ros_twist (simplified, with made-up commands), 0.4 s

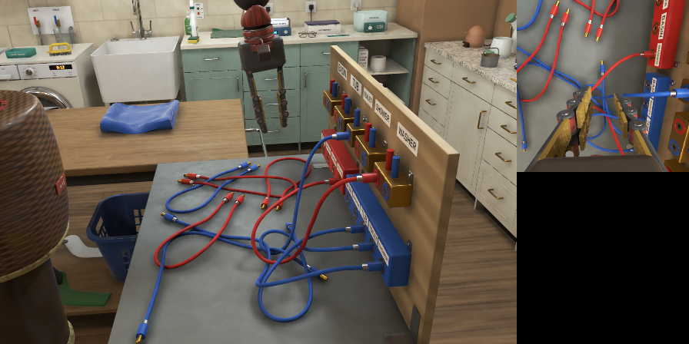R 691 13 302, 13 -2 -99, 99 5 13, 34. Base. Camera 593 -995 664, 5 90 -44, 100 -8 -4

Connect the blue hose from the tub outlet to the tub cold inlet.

twist: {linear: {x: -0.001, y: 0.008, z: -0.111}, angular: {x: 0.00, y: 0.00, z: 0.00}}
gripper: {position: 0.034}
cmd_vel: {linear: {x: 0.000, y: 0.000}, angular: {z: 0.000}}
